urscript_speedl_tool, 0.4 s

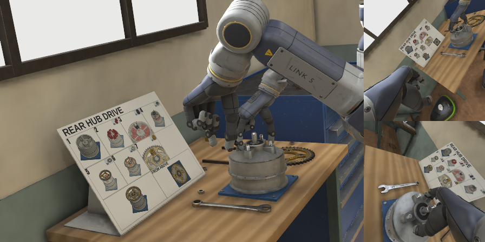R 150 412 1329, 0 100 1, -97 0 -23, 73, tips 15 3 124, 24 91 125, 7 90 126, -10 41 65, -22 39 59. L 37 261 872, 0 100 0, 54 0 -84, 17, tips 15 -24 124, 15 -70 126, 6 -43 74, -10 -40 66, -21 -39 59. Base. Camera 544, -3 24 97, 99 12 0

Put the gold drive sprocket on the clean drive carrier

speedl(in_tool([-0.001, 0.001, -0.106, 0.00, 0.00, 0.00]), a=5) # right
rq_move(63) # right
set_thumb([0.000, 0.000, 0.000]) # right
set_index([0.000, 0.000, 0.000]) # right
set_middle([0.000, 0.000, 0.000]) # right
set_ring([0.000, -0.002, 0.002]) # right
set_little([0.000, 0.000, 0.000]) # right
speedl(in_tool([0.000, 0.000, 0.000, 0.00, 0.00, 0.00]), a=5) # left
rq_move(209) # left
set_thumb([0.000, 0.000, 0.000]) # left
set_index([0.000, 0.000, 0.000]) # left
set_middle([0.000, 0.000, 0.000]) # left
set_ring([0.000, 0.000, 0.000]) # left
set_little([0.000, 0.000, 0.000]) # left
set_base([0.000, 0.000, 0.000])
